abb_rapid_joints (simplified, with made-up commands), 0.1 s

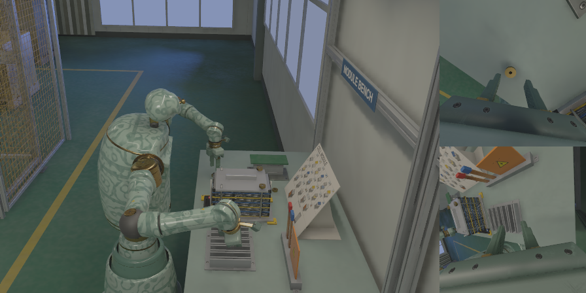R joints 111 96 -88 93 -91 105 -30, 421 -491 246, 26 52 -81, 1 -84 -54, 34. L joints 103 83 -108 128 -128 91 46, 372 365 66, 1 0 -100, 45 -89 0, 50. Torso joints 254. Base. Camera 288 -1688 1155, 5 90 -43, 100 -4 2
T_ROB_R: MoveAbsJ [111.4,96.1,-87.5,92.9,-91.0,105.2,-29.8], v10, fine, tool0;
T_ROB_R: g_MoveTo 33.8;
T_ROB_L: MoveAbsJ [102.8,82.7,-108.1,128.3,-128.0,91.5,46.5], v10, fine, tool0;
T_ROB_L: g_MoveTo 50.0;
Set_torso [254.4];
Set_base [0.0,0.0,0.0];

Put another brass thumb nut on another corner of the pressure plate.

T_ROB_R: MoveAbsJ [111.4,96.0,-87.5,92.9,-91.1,105.3,-29.8], v10, fine, tool0;
T_ROB_L: MoveAbsJ [98.2,82.2,-109.7,126.3,-129.4,85.3,48.9], v200, fine, tool0;
Set_base [0.0,-0.2,0.0];
